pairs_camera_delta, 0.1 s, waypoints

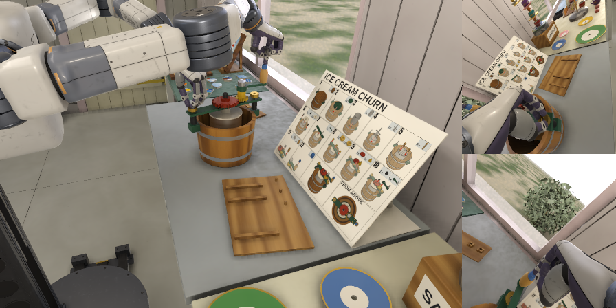R 109 -292 976, 6 78 62, 84 -38 39, 0, tips 21 44 80, 17 48 125, 6 43 75, -10 40 66, -22 39 60. L -116 -151 916, 2 85 53, -89 -23 39, 7, tips 16 -34 125, 23 -55 124, 6 -57 125, -10 -40 66, -21 -39 60. Base. Camera 1341, 0 -85 -53

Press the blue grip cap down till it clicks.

R: position x=-1 y=+14 z=+9 rotation rx=-0.8 ry=-0.7 rz=+1.0 thumb thumb_x=+1 thumb_y=+1 thumb_z=+1 index index_x=+1 index_y=-4 index_z=-1 middle middle_x=+0 middle_y=+0 middle_z=-1 ring ring_x=+0 ring_y=+0 ring_z=+1 little little_x=+0 little_y=+0 little_z=+0 | L: position x=+2 y=+6 z=+6 rotation rx=-0.2 ry=+0.0 rz=+0.9 grip=+1 thumb thumb_x=-1 thumb_y=-3 thumb_z=+0 index index_x=+2 index_y=-7 index_z=+2 middle middle_x=+1 middle_y=+0 middle_z=+1 ring ring_x=+0 ring_y=+0 ring_z=+0 little little_x=+0 little_y=+0 little_z=+0 | base forward=+0 left=+0 turn_left=+0.0
